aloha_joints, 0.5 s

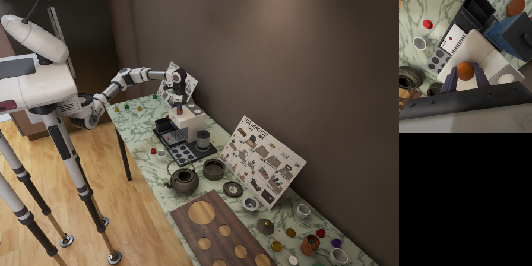R joints -38 102 76 96 76 103 157, 735 -100 232, -1 1 -100, 62 78 0, 37. Torso joints 669. Base. Camera 194 -1096 964, 45 64 -62, 84 -54 4
[-0.662, 1.778, 1.329, 1.680, 1.333, 1.794, 2.747, 0.33, 0.669, 0.000, 0.000, 0.000]

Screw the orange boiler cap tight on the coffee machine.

[-0.665, 1.786, 1.336, 1.676, 1.318, 1.785, 2.617, 0.47, 0.669, 0.000, 0.000, 0.000]
